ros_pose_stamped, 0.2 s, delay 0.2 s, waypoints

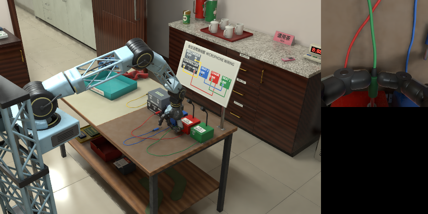R 845 -105 37, 2 9 -100, 14 99 9, 7, tips 0 -17 156, 30 94 176, 0 13 159, -30 94 177. Base. Camera -570 -1304 1280, 63 59 -51, 68 -73 0
pose: {position: {x: 0.8448, y: -0.1051, z: 0.0368}, orientation: {x: 0.072, y: 0.996, z: 0.044, w: 0.004}}
gripper: {position: 0.0065}
thumb: {thumb_x: 0.0000, thumb_y: -0.0168, thumb_z: 0.1565}
index: {index_x: 0.0303, index_y: 0.0939, index_z: 0.1759}
middle: {middle_x: 0.0000, middle_y: 0.0130, middle_z: 0.1587}
ring: {ring_x: -0.0303, ring_y: 0.0942, ring_z: 0.1766}
base: {forward: 0.0000, left: 0.0000, turn_left: 0.000}

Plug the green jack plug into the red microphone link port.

pose: {position: {x: 0.8577, y: -0.1058, z: 0.0363}, orientation: {x: 0.056, y: 0.996, z: 0.040, w: 0.058}}
gripper: {position: 0.0000}
thumb: {thumb_x: 0.0000, thumb_y: -0.0011, thumb_z: 0.1472}
index: {index_x: 0.0303, index_y: 0.0940, index_z: 0.1758}
middle: {middle_x: 0.0000, middle_y: -0.0116, middle_z: 0.1431}
ring: {ring_x: -0.0303, ring_y: 0.0941, ring_z: 0.1767}
